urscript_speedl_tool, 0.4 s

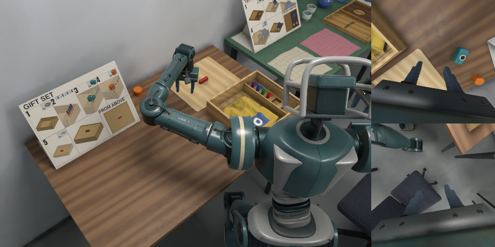R 715 995 914, 0 100 1, -25 0 97, 55. L 4 1034 1072, -1 100 2, -99 -1 13, 54. Base. Camera 1172, 0 76 64, 100 -1 0

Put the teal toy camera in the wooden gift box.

speedl(in_tool([0.000, 0.000, 0.000, 0.00, 0.00, 0.00]), a=5) # right
rq_move(128) # right
speedl(in_tool([0.038, 0.134, 0.041, 0.01, 0.02, 0.10]), a=5) # left
rq_move(131) # left
set_base([0.000, 0.000, 0.000])
